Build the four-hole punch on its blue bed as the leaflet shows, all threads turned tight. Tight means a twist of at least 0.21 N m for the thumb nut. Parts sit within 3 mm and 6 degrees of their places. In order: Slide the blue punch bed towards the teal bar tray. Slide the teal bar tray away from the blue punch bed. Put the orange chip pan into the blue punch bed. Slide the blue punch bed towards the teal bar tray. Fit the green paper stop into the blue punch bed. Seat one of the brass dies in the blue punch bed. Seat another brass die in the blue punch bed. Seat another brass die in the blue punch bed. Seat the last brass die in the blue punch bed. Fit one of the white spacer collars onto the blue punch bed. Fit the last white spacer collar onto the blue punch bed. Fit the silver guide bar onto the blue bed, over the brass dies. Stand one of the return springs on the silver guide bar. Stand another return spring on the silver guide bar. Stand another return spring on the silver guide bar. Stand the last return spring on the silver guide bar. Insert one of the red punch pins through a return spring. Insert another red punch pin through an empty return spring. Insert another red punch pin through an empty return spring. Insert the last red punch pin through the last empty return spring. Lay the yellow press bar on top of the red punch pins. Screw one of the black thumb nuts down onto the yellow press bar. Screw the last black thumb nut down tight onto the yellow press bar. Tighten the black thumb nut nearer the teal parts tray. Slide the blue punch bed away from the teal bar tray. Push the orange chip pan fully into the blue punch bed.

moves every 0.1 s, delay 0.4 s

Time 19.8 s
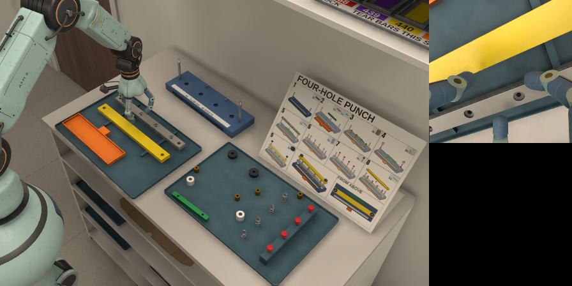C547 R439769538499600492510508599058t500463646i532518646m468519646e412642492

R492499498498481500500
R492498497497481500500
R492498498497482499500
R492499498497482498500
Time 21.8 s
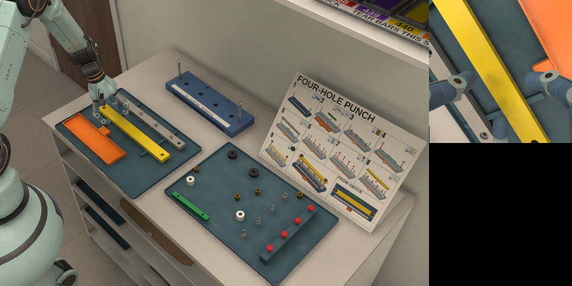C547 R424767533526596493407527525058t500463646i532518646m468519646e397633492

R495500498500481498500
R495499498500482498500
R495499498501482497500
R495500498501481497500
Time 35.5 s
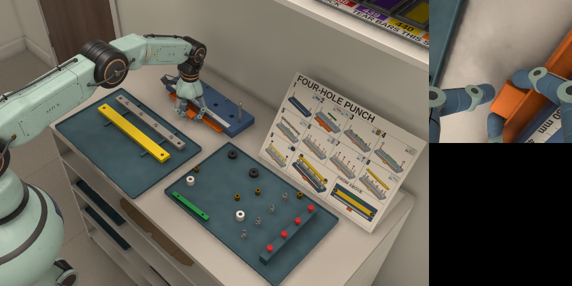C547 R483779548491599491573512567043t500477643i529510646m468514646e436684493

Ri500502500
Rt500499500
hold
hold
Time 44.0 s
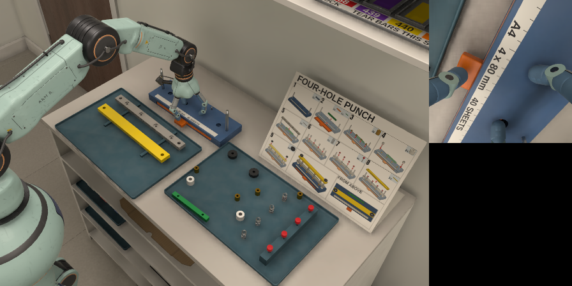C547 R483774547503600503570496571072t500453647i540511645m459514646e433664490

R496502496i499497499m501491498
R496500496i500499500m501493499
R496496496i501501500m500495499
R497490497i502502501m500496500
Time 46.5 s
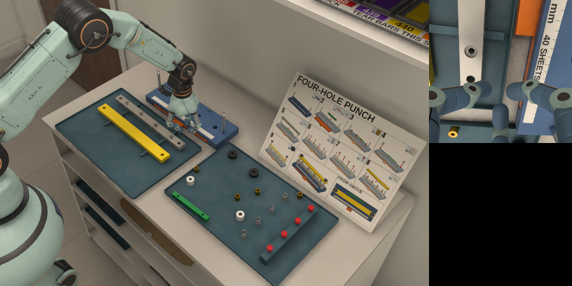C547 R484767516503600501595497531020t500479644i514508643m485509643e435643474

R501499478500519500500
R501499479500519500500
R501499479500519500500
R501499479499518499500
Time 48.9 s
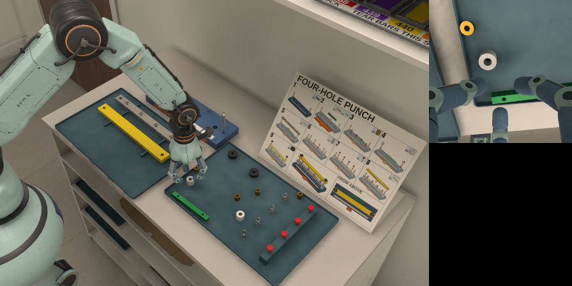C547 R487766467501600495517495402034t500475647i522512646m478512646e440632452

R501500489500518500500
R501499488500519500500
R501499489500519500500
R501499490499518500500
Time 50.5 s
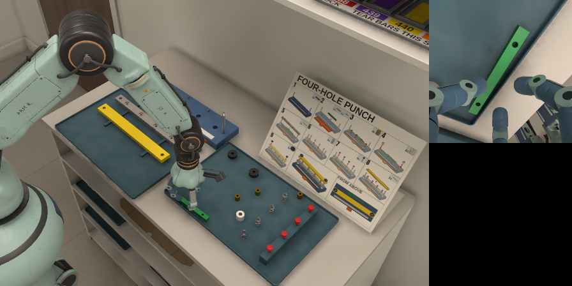C547 R488770449496600496434494425034t500475647i522512646m478512646e445634443

R501515501t500503499i497498499m503498499
R504508505t500500501i501501501m499500501
R507503509t500501500i498499500m502499500
R506500507t500497501i502501501m498501501
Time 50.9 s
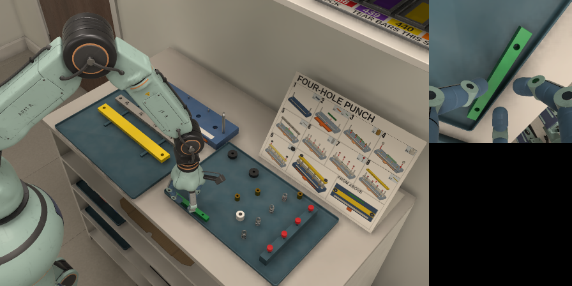C547 R488775450496600496434494425027t500478645i518510645m481511645e448638444

Rt500502499i498498499m503498499
R500502499t500506498i494496497m507496497
R498504498t500508497i491494496m509494496
R498504498m507496497
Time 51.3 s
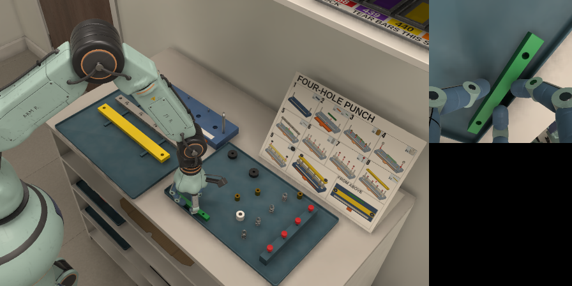C547 R490778452496600496434494425026t500479646i517511645m482511646e449640445

R499504499t500505498i495497498m505497498
hold
Rt500505499
R499503499
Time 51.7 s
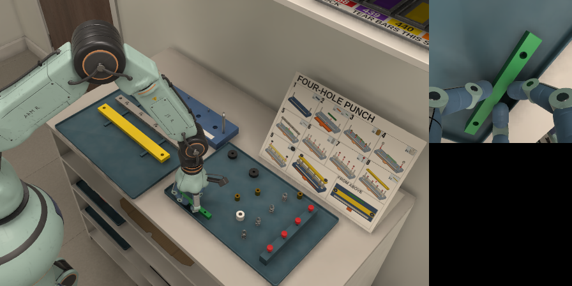C547 R490778452496600496434494425015t500482645i512508643m488507643e449641445

Ri497497499
R499503499499500501500
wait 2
R500500500500500500500
hold
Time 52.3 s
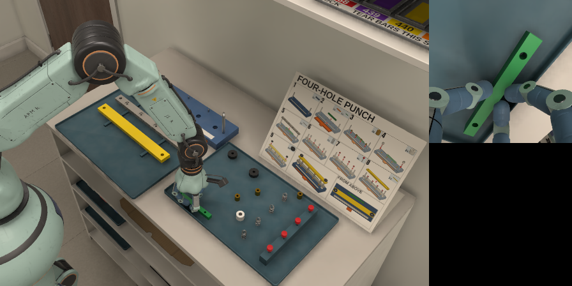C547 R490779452496600496434494425013t500482645i510507643m490507643e449641445

Rt500507498i497496499m503497499
hold
R500500500
hold
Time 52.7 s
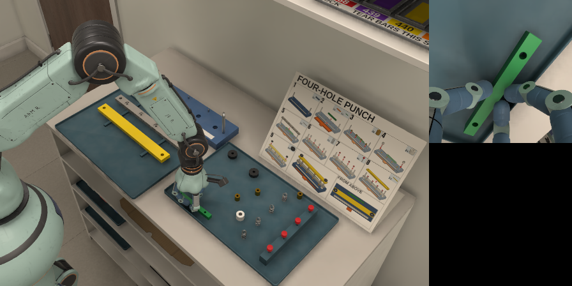C547 R490778452496600495434494425012t500482646i509507644m490507643e449641445

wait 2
Ri497496498
Rt500505497i498497498m501498499
Rt500500499i504500501m495501502
Rt500494501i511504503m489504504
Rt500493501i512505503m488505504
Rt500493501i512505502m489505502
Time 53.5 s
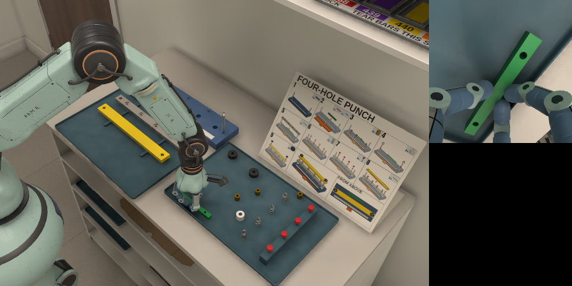C547 R490778452496600495434494425011t500482646i509508644m491507643e449641445

Rt500497501i505502501m495502501
hold
Rt500501500
Ri499500500m501500500
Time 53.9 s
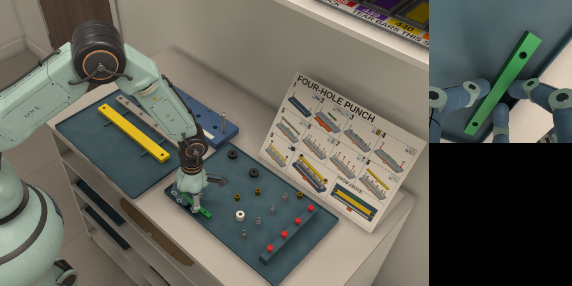C547 R490779452496600495434494425026t500477646i517510646m483510646e449641445

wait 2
R500488500
R499479499
R498485499
R499495500
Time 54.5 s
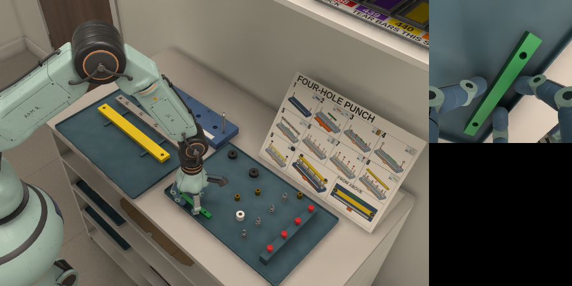C547 R490778452496600495434494425034t500475647i522513647m478513647e449641445

hold
hold
R497496497
R495493494
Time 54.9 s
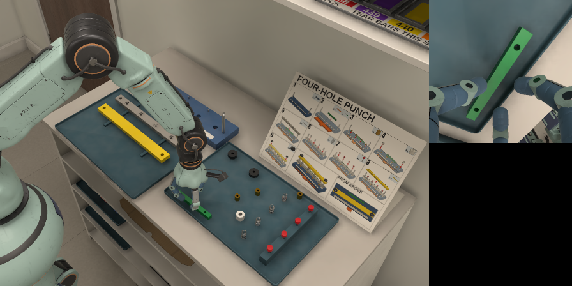C547 R490773452496600495434494425034t500475647i522513647m478513647e447637444

R496499495
R498507497
hold
hold
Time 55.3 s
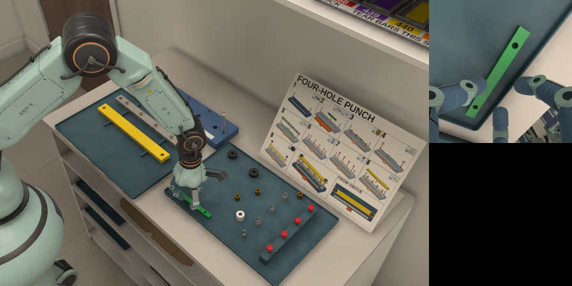C547 R489771451496600495434494425034t500475647i522513647m478513647e446636444

R499500500
hold
R500500500500499500500
R501497501500495500500
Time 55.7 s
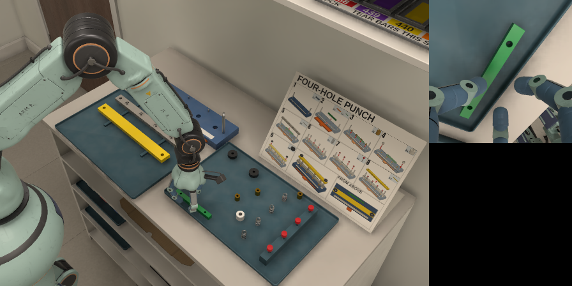C547 R489773450496600495434494425034t500475647i522513647m478513647e446636443

R501493501500491500500
R501495501500487500500
R501498501500483500500
R501500501500482500500
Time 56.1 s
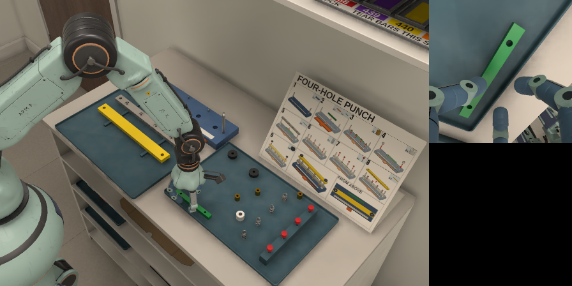C547 R489772450496600495437494423034t500475647i522513647m478513647e446636443

R501500502500482500500
R501500502500481500500
R501500501500481500500
R501500500500482500500
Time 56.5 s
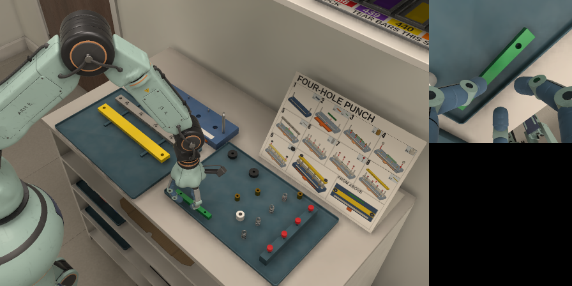C547 R489771450497600495453494412034t500475647i522513647m478513647e445635444

R501500501500482500500
R501499501500482500500
R501499501500481500500
R501500501500481501500
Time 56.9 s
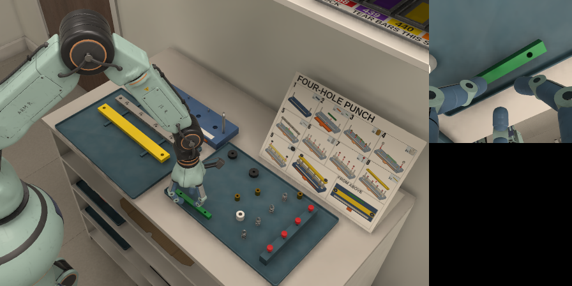C547 R489771451499600494484494402034t500475647i522513647m478513647e445635444

R500500501500482501500
R500500501500482500500
R501500501500482500500
R501500501500482500500
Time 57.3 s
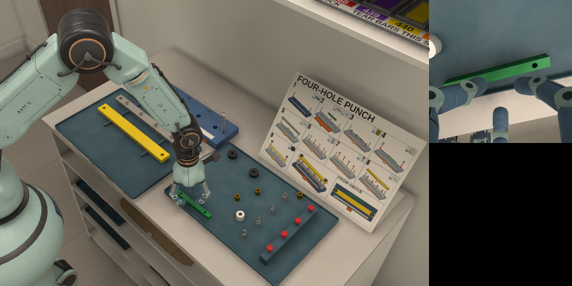C547 R490770451501600494509494401034t500475647i522513647m478513647e444634445

R501500500500482500500
R500500500500482500500
R500500501500482500500
R500499501500481500500
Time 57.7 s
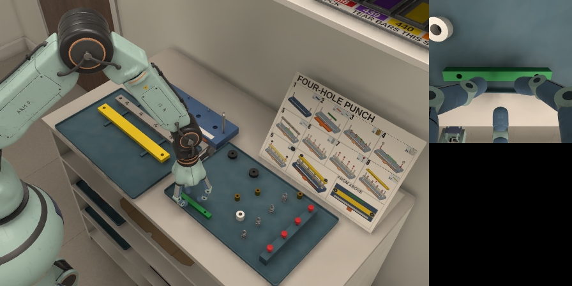C547 R490770452502600494540494408034t500475647i522513647m478513647e444634445

R501499501500481500500
R501500501500481500500
R501500500500482500500
R500500500500482500500
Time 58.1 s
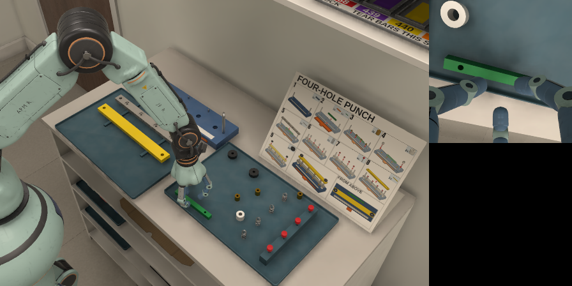C547 R490770452504600495564494423034t500475647i522513647m478513647e444634445

R500500500500482500500
R501500501500482500500
R501500501500482500500
R501500501500482500500
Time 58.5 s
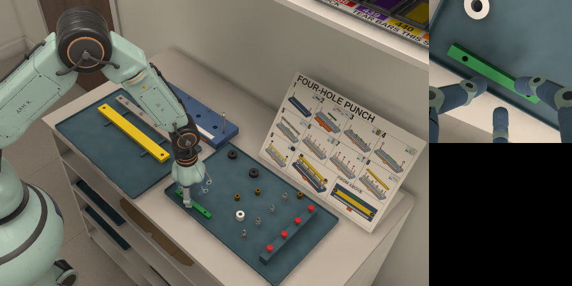C547 R491770452505600496581494442034t500475647i522513647m478513647e444633445

R500500500500482500500
R500500500500482501500
R501500501500481501500
R501500501500481500500
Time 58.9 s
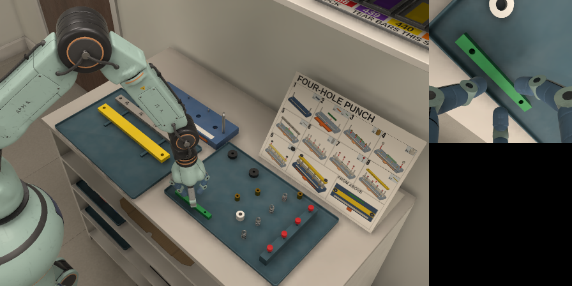C547 R491770453506600498595494470034t500475647i522513647m478513647e444633444

R501500501500482500500
R500499501500482500500
R500500501500481500500
R501500501501482500500
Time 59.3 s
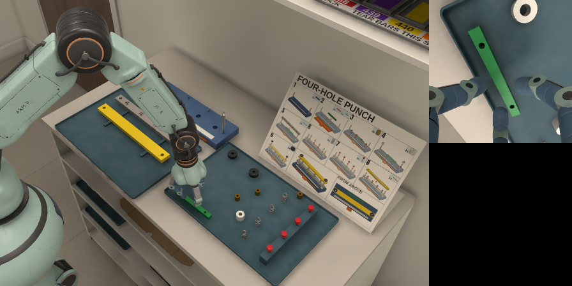C547 R491770453506600499600494495034t500475647i522513647m478513647e444633444

R501500501500482500500
R501500500500481500500
R501500501500481500500
R501499501500482500500
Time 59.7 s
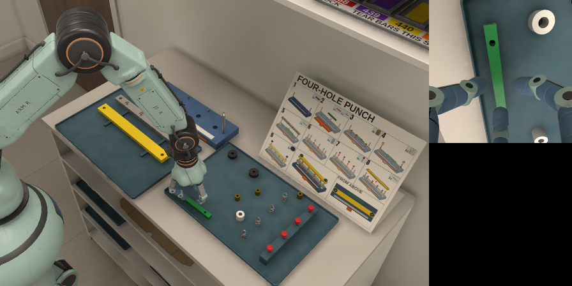C547 R491770453506600501597494523034t500475647i522513647m478513647e444633443

R501499501500482500500
R501500501500482500500
R501501501500482500500
R501505501500487500500
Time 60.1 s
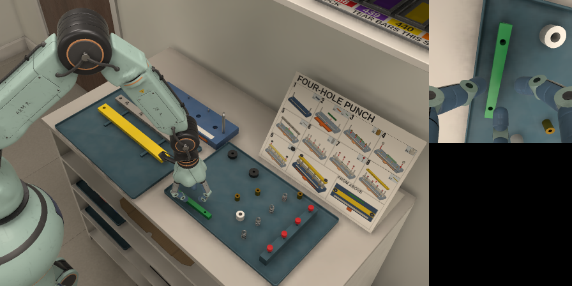C547 R492770454505600503585494553034t500475647i522513647m478513647e444633443

R501509501500492501500
R500508500
hold
hold
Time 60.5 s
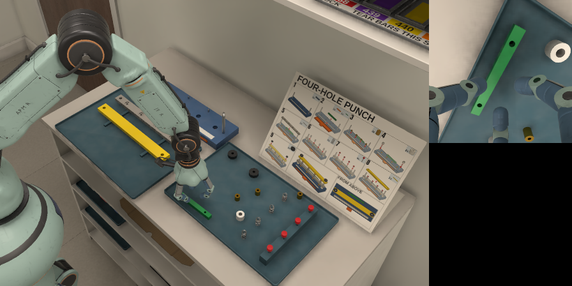C547 R492771454505600504569494572034t500475647i522513647m478513647e445634443

hold
R501507501
R502515502
R502516501
R501513500500500499500
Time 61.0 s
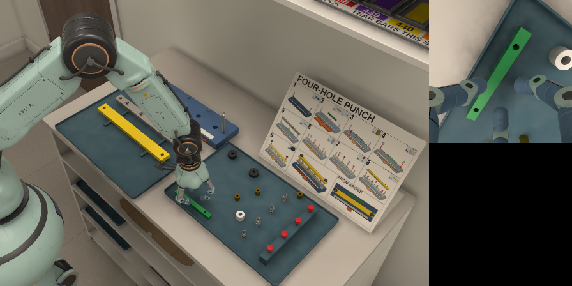C547 R492773454504600504567494574034t500475647i522513647m478513647e446636443

R499507500
hold
R500501501
Rt500505500i496497500m505497500
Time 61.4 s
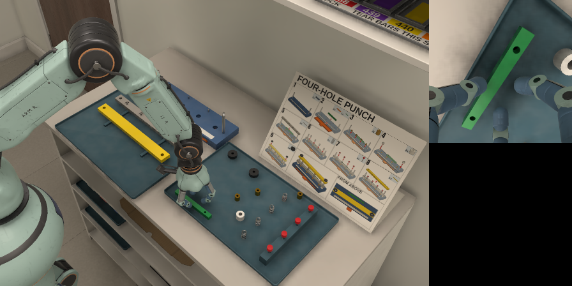C547 R493778455504600504567494574034t500475647i522513647m478513647e449640444

hold
Rt500505500i495497500m505497500
Rt500506500i495497500m505497500
Rt500506500i495497500m505497500
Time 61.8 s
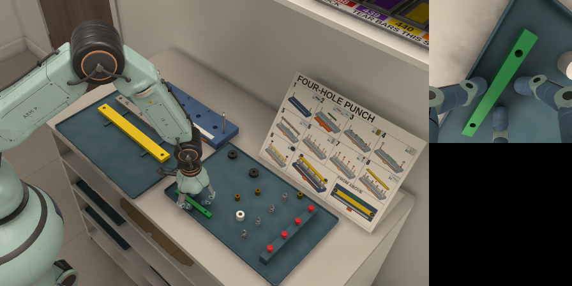C547 R493779455504600504567494574034t500475647i522513647m479512647e449640444

Rt500507500i495497500m505497500
Rt500502499i495497499m506497499
Ri500500499m506496499
Rm506496499
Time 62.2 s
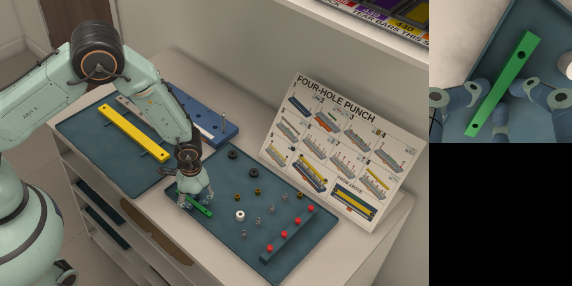C547 R493779455504600504567494574020t500480648i515509647m485509647e449640444

Rm506496499
Rm506495499
Rt500504498i498499499m504496497
Rt500507497i494496497m507494495
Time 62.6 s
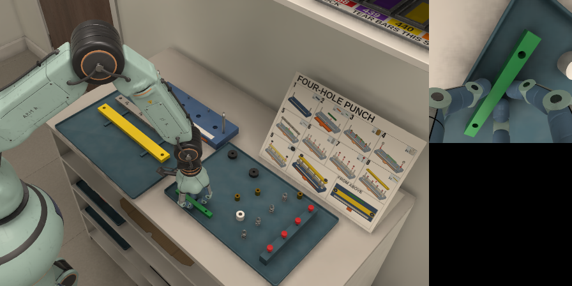C547 R493779455504600504567494574016t500480647i513508646m490507648e449640444

Rt500511496i490494495m510492492
Rt500511495i491495495m511492492
Ri495497497m509492493
Ri496497498m507492495
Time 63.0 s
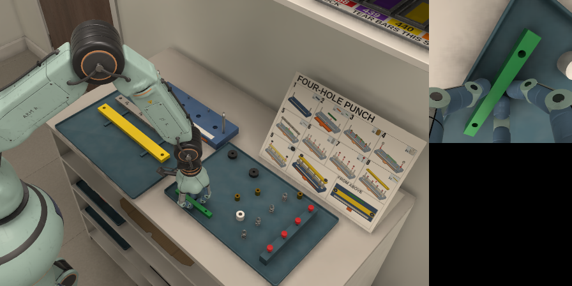C547 R493779455504600504567494574014t500480647i513508646m493506648e449640444

Rm507491495
hold
R500499500
R500490500
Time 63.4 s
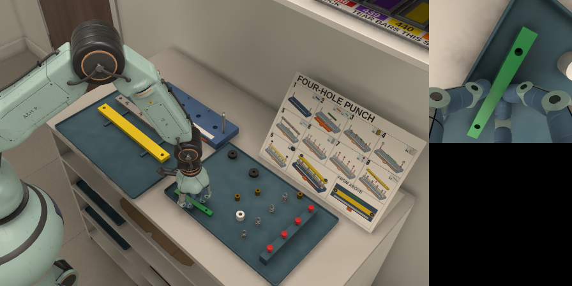C547 R493779455504600504567494574009t500481647i509506644m496506645e449641444

R500480503
R500481517i496496498m506490495
R500486533
R501491545
